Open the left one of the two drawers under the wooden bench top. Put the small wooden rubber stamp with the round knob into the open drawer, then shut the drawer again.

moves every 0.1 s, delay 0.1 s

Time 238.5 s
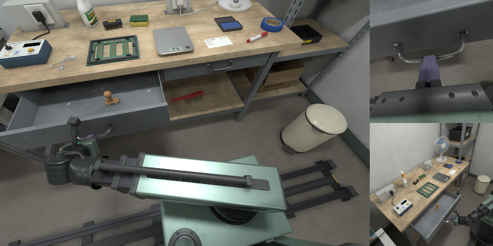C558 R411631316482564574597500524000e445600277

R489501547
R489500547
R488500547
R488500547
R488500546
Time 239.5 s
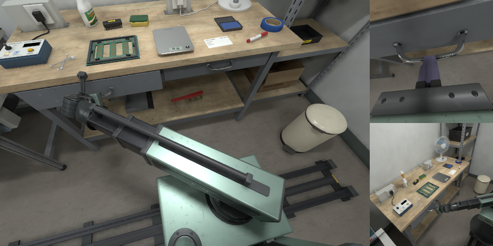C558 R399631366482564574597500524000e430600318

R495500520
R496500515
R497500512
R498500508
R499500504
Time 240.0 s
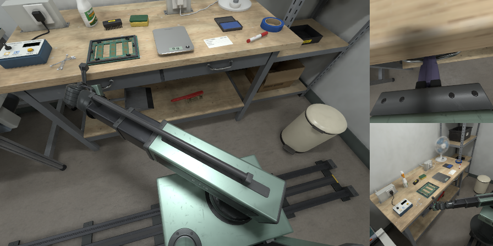C558 R397631377482564575597500524000e427600328

R499500504
R499500502500500500510
R500500496
R502501488500500500530
R505500477
R508500469500500500540
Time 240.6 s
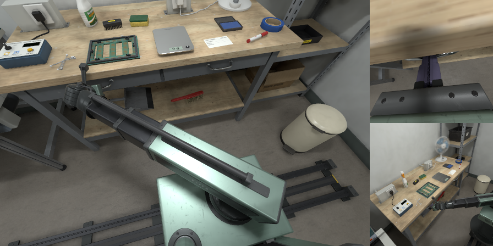C558 R397631375482564574597500523009e428600326

R509500467500500500527
R507500468500500500532
R506500474
R504500482
R502501491
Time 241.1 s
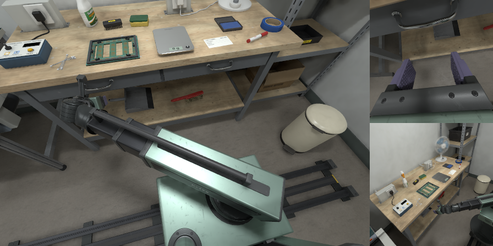C558 R401631358482564575597500523070e433600312

hold
hold
R500500500
hold
hold
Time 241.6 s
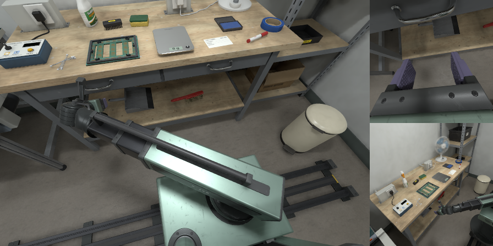C558 R402631356482564574597500523070e433600310

hold
hold
hold
hold
hold
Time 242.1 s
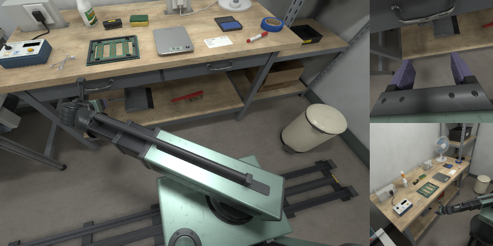C558 R402631356482564574597500523070e433600310

done
